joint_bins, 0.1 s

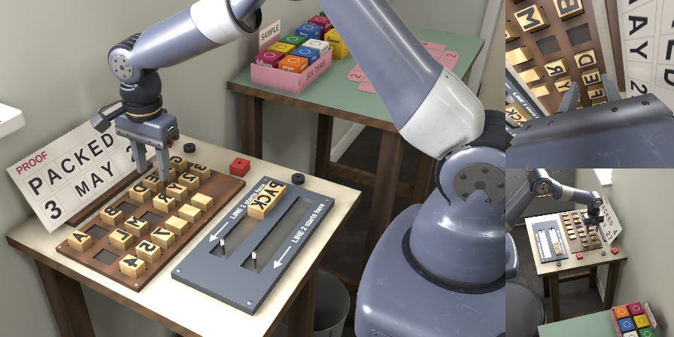R joints -6 53 66 0 62 -84, 610 60 50, 0 -1 -100, 100 0 0, 44. Torso joints 459. Base. Camera 37 655 607, 42 -71 -57, -86 -50 -1

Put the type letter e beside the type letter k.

128 128 128 128 128 128 102 128 128 128 128
